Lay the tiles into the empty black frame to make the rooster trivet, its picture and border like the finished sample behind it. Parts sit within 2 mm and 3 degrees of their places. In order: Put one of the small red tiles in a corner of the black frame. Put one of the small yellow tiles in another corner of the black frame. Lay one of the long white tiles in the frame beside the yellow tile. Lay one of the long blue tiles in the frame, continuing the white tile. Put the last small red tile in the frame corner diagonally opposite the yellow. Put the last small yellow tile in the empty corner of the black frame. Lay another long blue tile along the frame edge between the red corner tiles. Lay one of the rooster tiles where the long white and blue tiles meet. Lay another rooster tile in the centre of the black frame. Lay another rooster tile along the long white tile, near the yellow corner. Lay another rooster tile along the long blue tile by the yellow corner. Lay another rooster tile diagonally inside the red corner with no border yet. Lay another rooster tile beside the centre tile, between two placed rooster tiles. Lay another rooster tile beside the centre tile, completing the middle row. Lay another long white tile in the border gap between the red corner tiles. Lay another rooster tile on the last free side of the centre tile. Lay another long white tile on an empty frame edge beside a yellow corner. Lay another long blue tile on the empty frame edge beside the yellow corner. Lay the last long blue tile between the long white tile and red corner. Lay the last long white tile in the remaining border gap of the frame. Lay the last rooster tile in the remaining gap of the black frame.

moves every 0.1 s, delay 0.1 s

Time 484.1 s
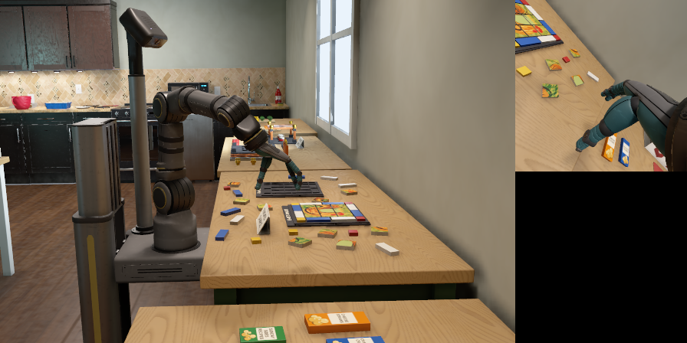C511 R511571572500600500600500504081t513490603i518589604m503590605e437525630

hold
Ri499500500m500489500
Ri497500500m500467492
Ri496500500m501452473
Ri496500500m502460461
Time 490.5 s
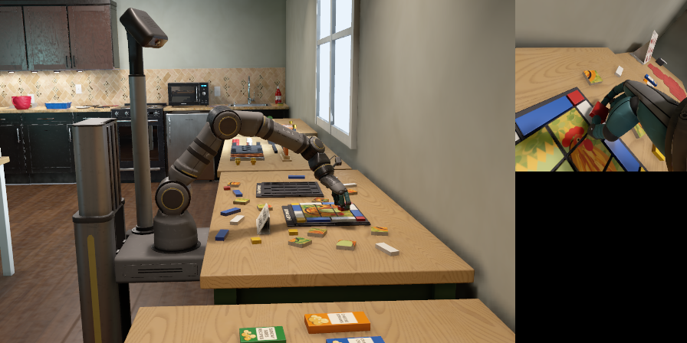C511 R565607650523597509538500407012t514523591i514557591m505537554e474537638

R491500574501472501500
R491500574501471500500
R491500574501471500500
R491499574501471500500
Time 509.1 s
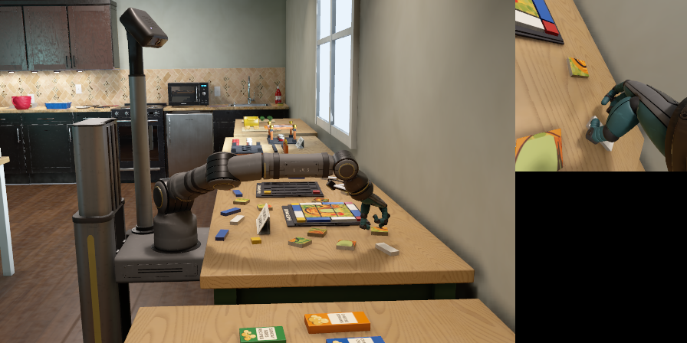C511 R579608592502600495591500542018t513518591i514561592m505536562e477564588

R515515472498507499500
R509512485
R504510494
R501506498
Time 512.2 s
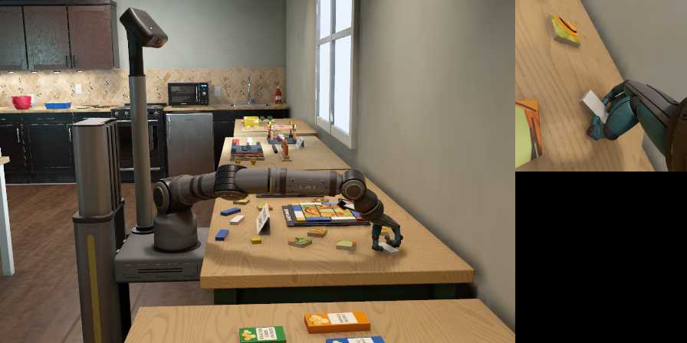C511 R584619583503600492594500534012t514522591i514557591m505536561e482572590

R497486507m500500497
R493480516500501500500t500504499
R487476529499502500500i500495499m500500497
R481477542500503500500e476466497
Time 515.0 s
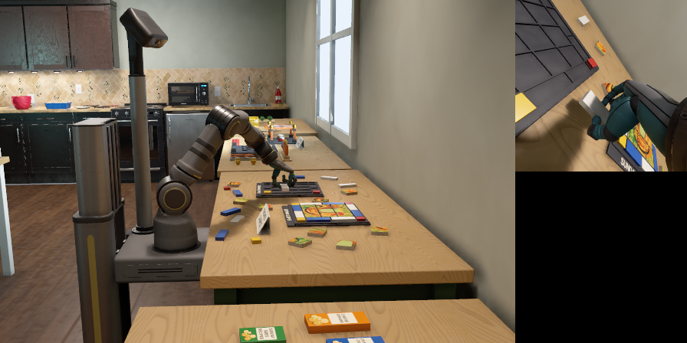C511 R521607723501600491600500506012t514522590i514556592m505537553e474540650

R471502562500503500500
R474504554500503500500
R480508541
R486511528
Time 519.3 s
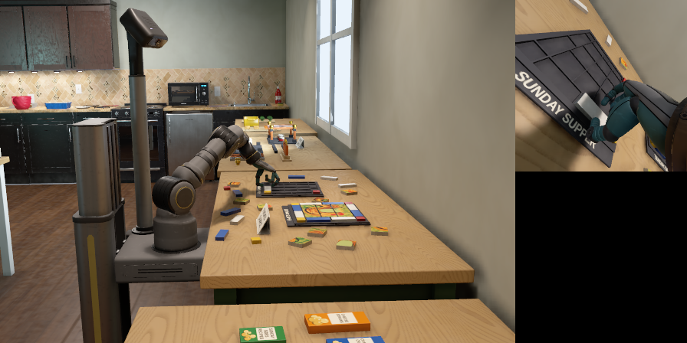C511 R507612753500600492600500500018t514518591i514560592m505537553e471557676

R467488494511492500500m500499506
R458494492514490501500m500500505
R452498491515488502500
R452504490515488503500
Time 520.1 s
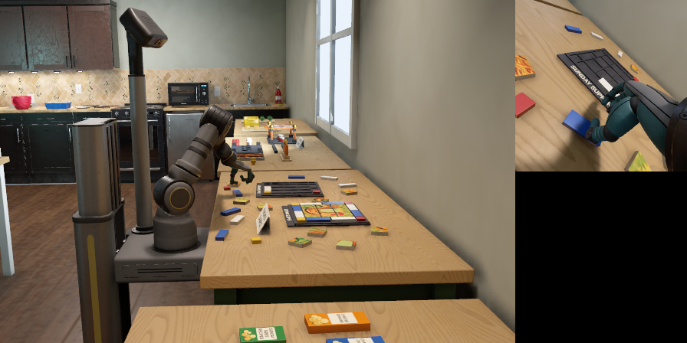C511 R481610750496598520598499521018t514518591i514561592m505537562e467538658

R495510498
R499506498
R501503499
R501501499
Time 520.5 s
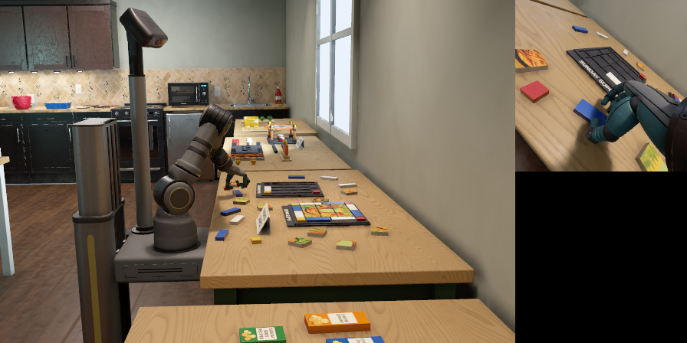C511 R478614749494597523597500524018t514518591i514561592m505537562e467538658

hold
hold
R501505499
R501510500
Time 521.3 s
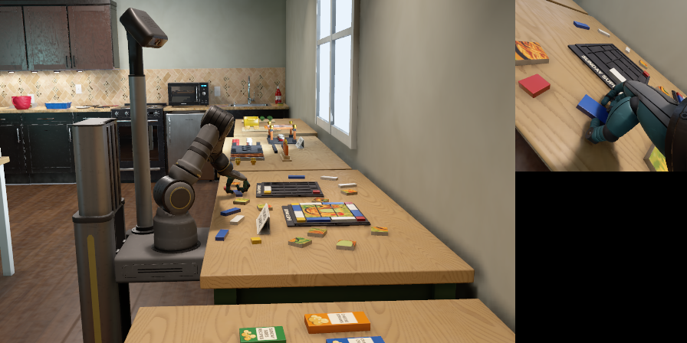C511 R478618749494597523597500524018t514518591i514561592m505537562e468539659

hold
R501500499
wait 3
Rt500506500i500494500
Rt501511500i501489500
Rt500502499i500498499
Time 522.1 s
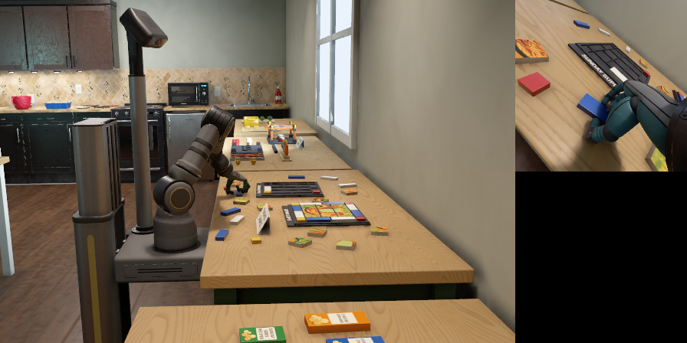C511 R478619749494597523597500524017t514519591i514560592m505537562e468540659

Rt500503499i500498498m500500498
R501498499t500503498i501497497m500500497
R501495499t501504498i501496498
R500486499t501504499i501495499m500500497
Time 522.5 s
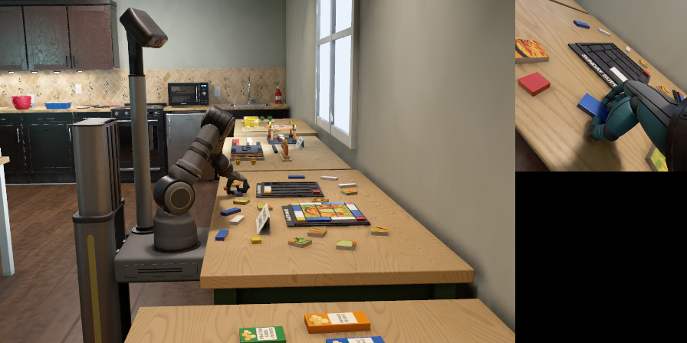C511 R478619749494597523597500524013t514522591i514557591m505537561e468540659

R500475499
R500471499m500500497
R500478499
R501488499
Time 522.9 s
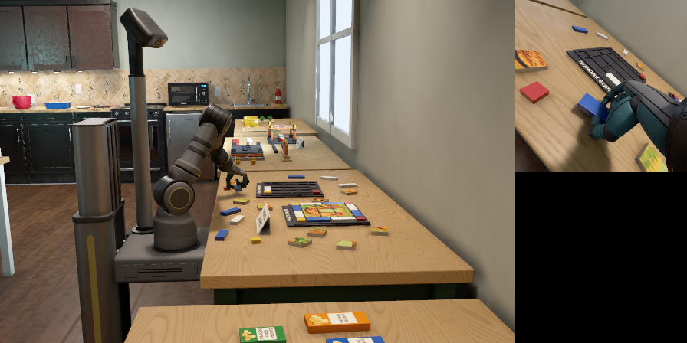C511 R478612749494597523597500524012t514522591i515556592m505537557e466537657

Rt500505498m500500498
hold
hold
Rm500501498
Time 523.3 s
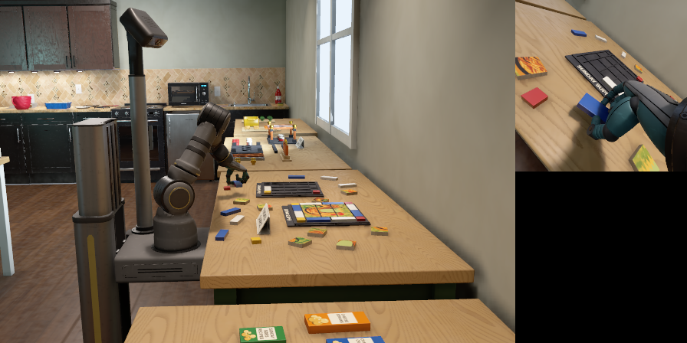C511 R478609749494597523597500524012t514522590i515556592m505537555e465537656

R500499499 B498499500
B496498500
hold
hold
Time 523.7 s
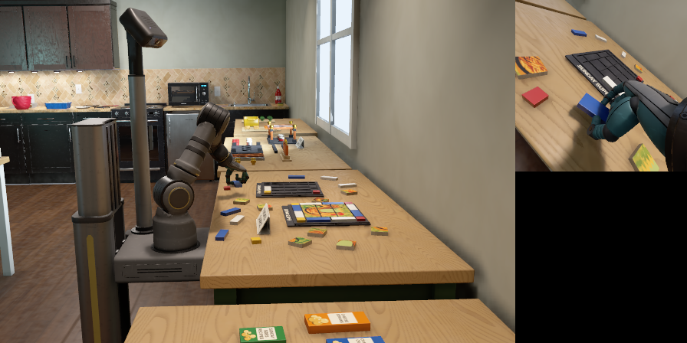C511 R477609749494597523597500524012t514522590i515556592m505538553e464537656

hold
hold
hold
R506495503500501500500
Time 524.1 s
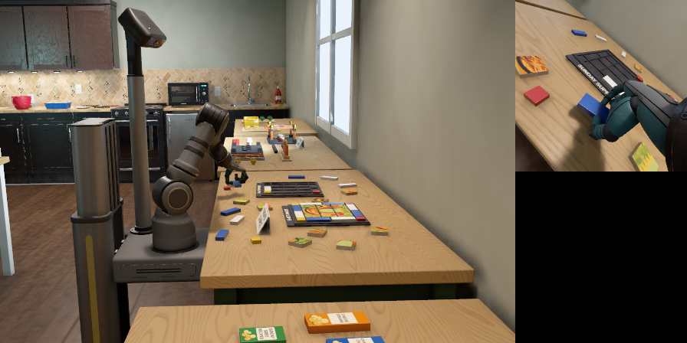C511 R477609749494597523597500524012t514522590i515556592m505538553e464537656

R513492509500503500500
R525492518500506500500
R534496527501508500500
R544498535501510500500
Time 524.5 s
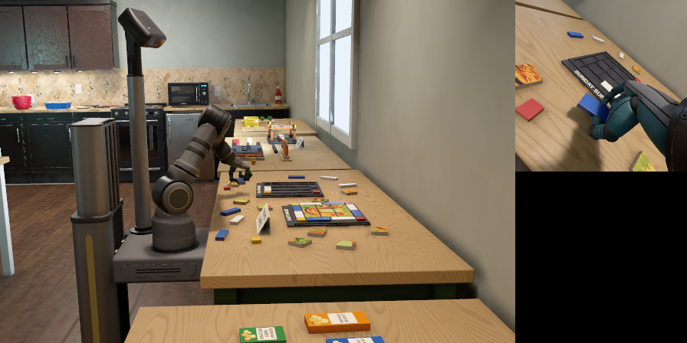C511 R483607753495597523598500519012t514522590i515556592m505538553e466539658

R550500539501511500500
R550502538500511500500
R546505534500511499500
R535508526500508499500
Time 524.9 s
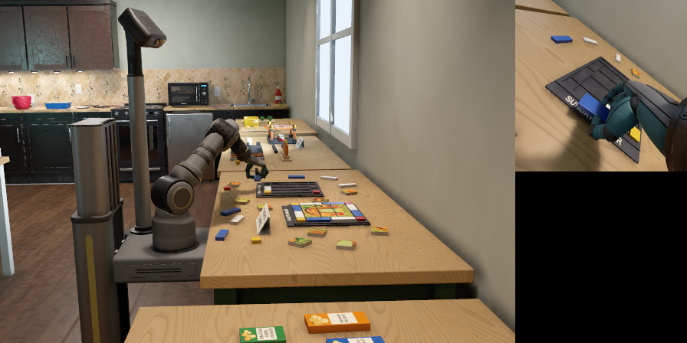C511 R499607766497597524600501507012t514522590i515556592m505538553e470551671

R525511518501506499500
R514511510
R506508504
R502505501
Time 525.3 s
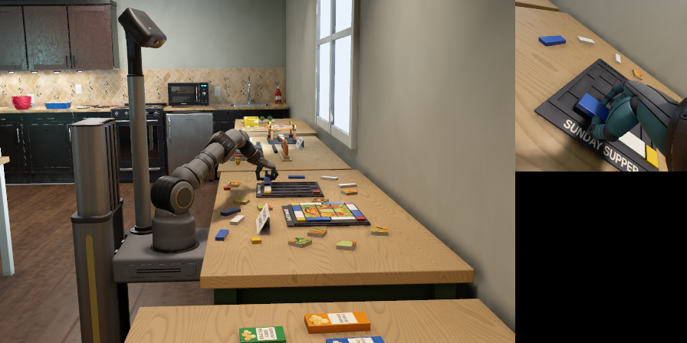C511 R508611773500597524600501500012t514522590i515556592m505538553e469562681

R500502499
R500501499
hold
hold
hold
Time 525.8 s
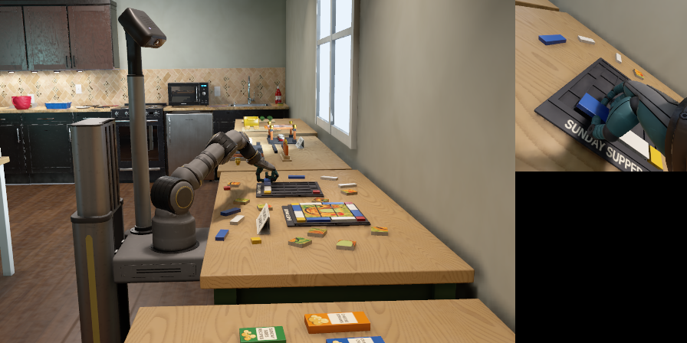C511 R508612773500597524600500500012t514522590i515556592m505538553e469563681

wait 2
R501502499500501500500
R501505499
R501508499
R500507499
R500506499
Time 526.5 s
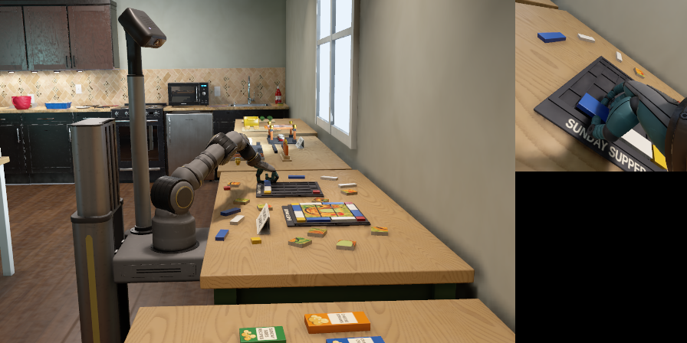C511 R508615773500597524600500499012t514522590i515556592m505538553e469564682

R500504499
hold
hold
hold
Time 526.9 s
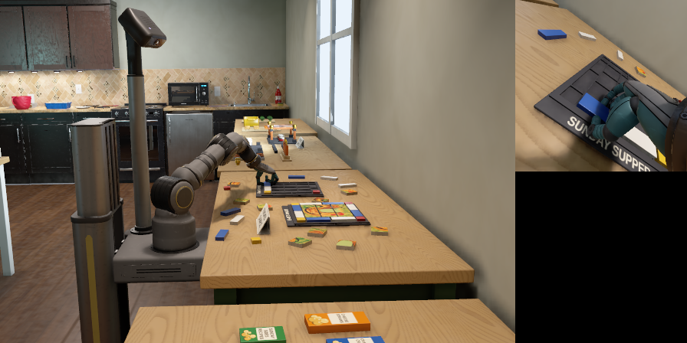C511 R508616773500597524600500499012t514522590i515556592m505538553e469564682

R501500499t500503499i500496498
Rt500501500i500499500
R501498499t500499500i500501500
R500495499t500498500
R500491499t500498500i500502500
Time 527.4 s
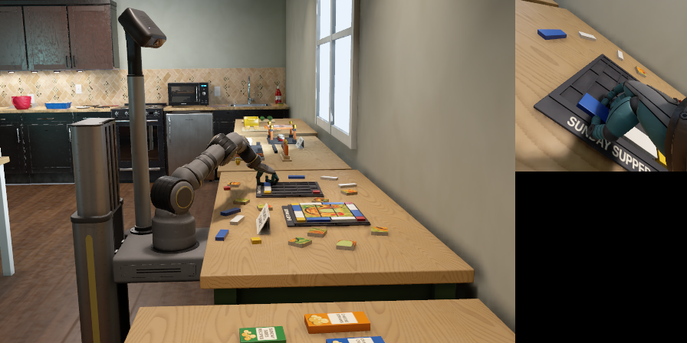C511 R508616773500597524600500499013t514522591i514557592m505538553e469564682

R499485499t500497500i500502500
R493481498501499500500i500503500m500500501e500493498
R483479498502498500500m500499504e500487493
R468482498503496500500m500498506
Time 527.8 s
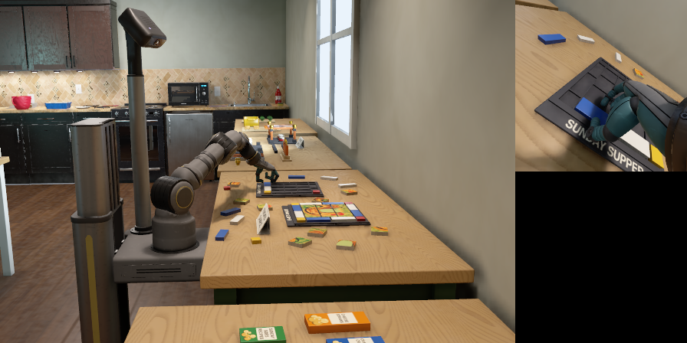C511 R507612773500597525600500499017t514519591i514560592m505538553e468563681

R454487498504494500500m500499506
R441494498506493500500m500500505
R433499497507492501500
R433505497506492501500m500500502e490482491
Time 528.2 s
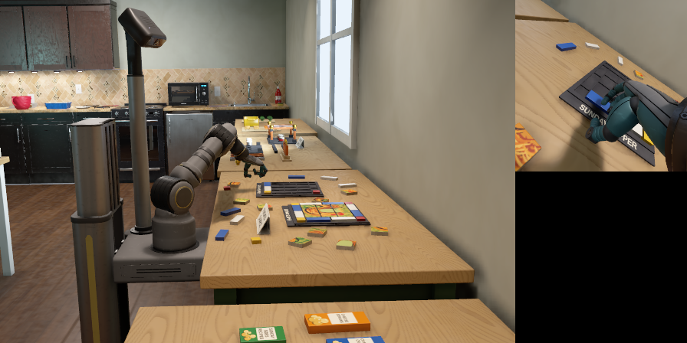C511 R493607773499596529600499505018t514518591i514561592m505536560e467555677

R439509497505492501500
R454513497504494501500m500500501
R468514498503496501500
R483513498502498501500
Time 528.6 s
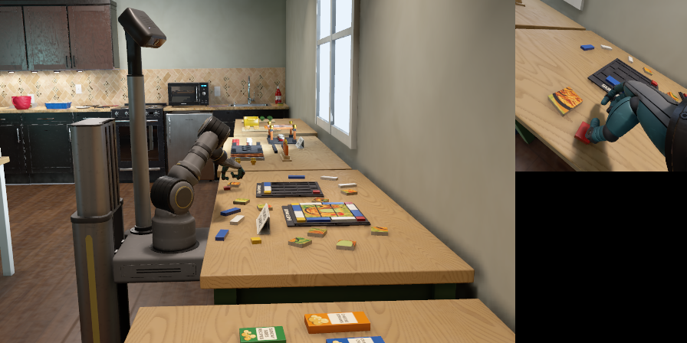C511 R471610773496593536599499514018t514518591i514561592m505536562e463549675

R493510499
R499506499
R501503499
R501501499
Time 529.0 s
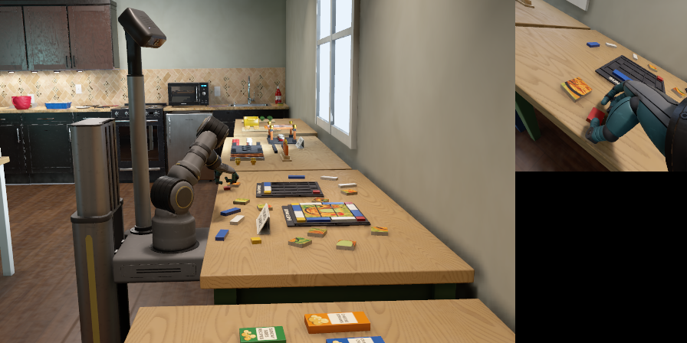C511 R466614772494593537599500516018t514518591i514561592m505536562e462549675

hold
hold
R501504499500499500500
R501509500500498500500
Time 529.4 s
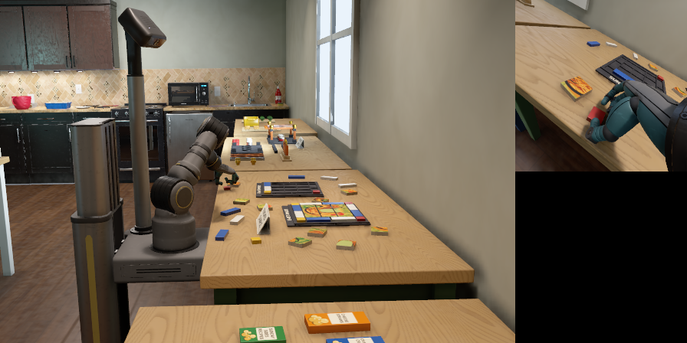C511 R466614772494593537599500516018t514518591i514561592m505536562e462549675

R501511500
R501510500
hold
hold
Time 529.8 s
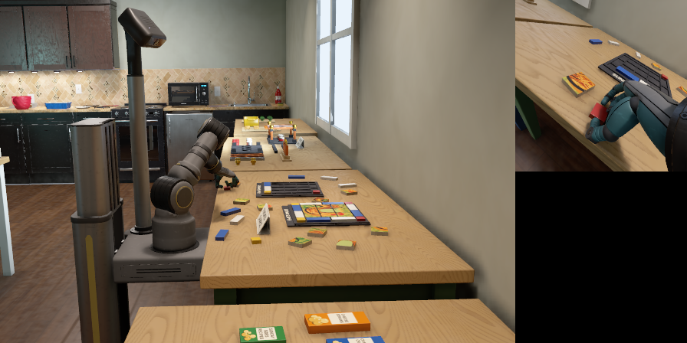C511 R466618773494593537598500518018t514518591i514561592m505536562e463550676

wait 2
Rt500506500i500494500
Rt501511500i501489500
Rt500502500i500498499
Rt500503498i500497497m500500498
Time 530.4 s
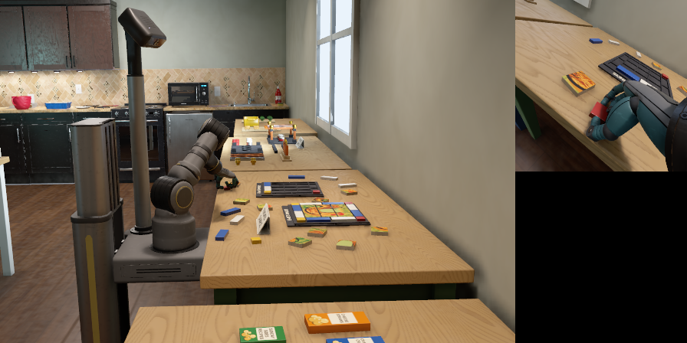C511 R467619773494593537598500518012t514522591i514557593m505536562e463550676

R500498499m500500497
R500495499t501504498i501496498
R500487499m500500497
R501475499t501504499i501496499m500500497
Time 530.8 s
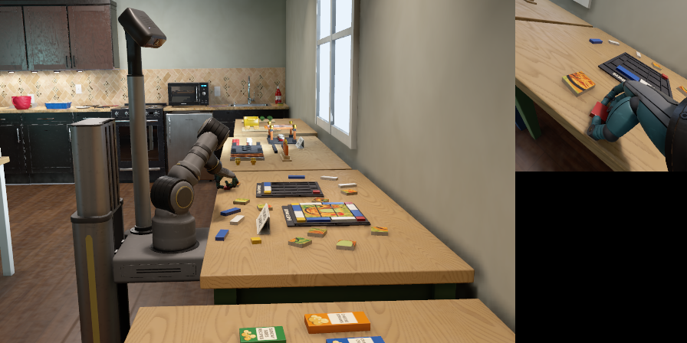C511 R466618773494593537598500518012t514522590i514557591m505536560e463550676

R501472499t500504499
R501478499m500500497
R500488499
hold
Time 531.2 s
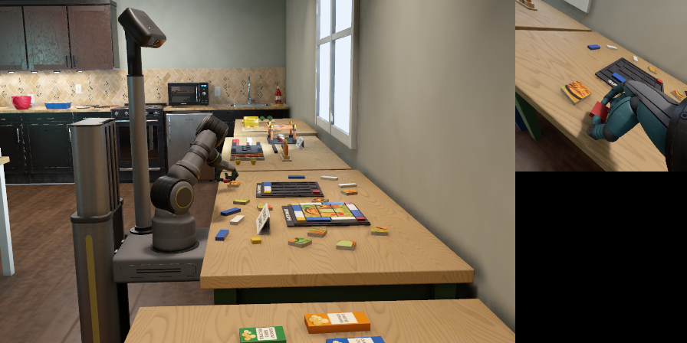C511 R466610773494593537598500518012t515522590i515557591m505537556e462548674

Rt500504499m500500498
hold
hold
B500504500
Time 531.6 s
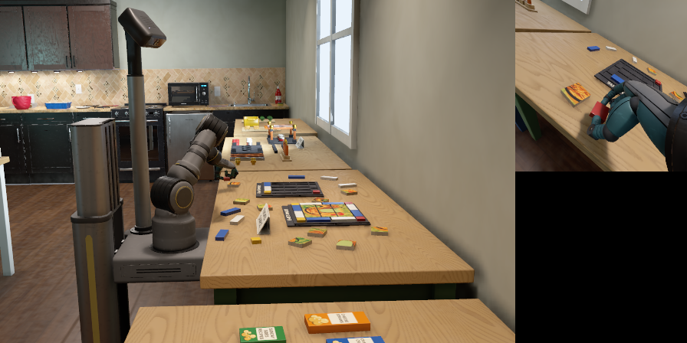C511 R466609773494593537598500518012t514522590i515557591m505537554e462547674

Rm500501499 B500515500
B500531500
R501501502 B500545500
B500554500
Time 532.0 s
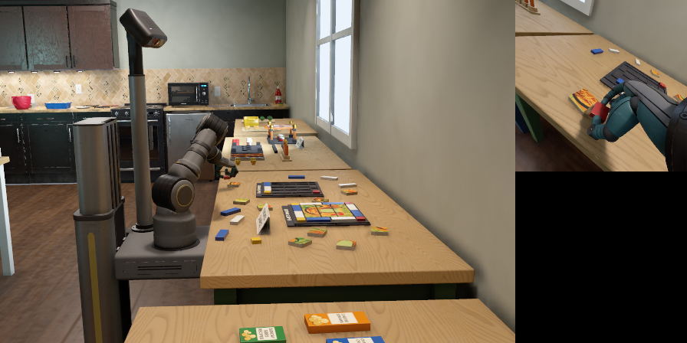C511 R466609781494593537598500518012t514522590i515557591m505537553e462547680

B500556500
B500551500
B500542500
B500528500
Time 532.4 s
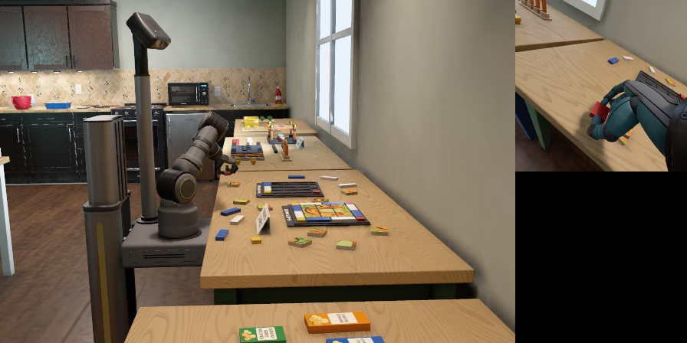C511 R465610804494593537598500518012t514522590i515557591m505538553e461547703

B500512500
hold
hold
hold
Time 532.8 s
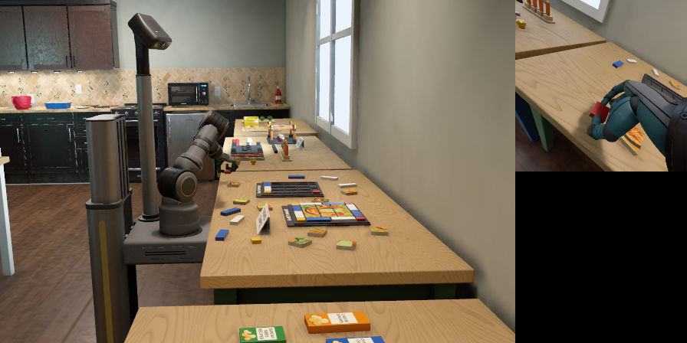C511 R465609809494593537598500518012t514522590i515557591m505538553e460547710

hold
hold
hold
R508495497
R517492495500501500500
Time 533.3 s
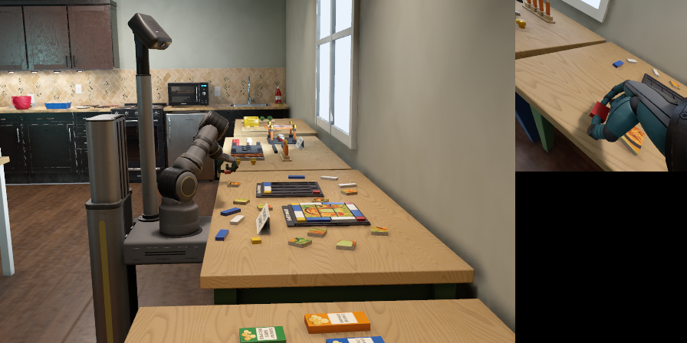C511 R465609809494593537598500518012t514522590i515557591m505538553e460547710

R532493491500502500500
R544496488500503500500
R557498485500503500500
R566499483500504500500
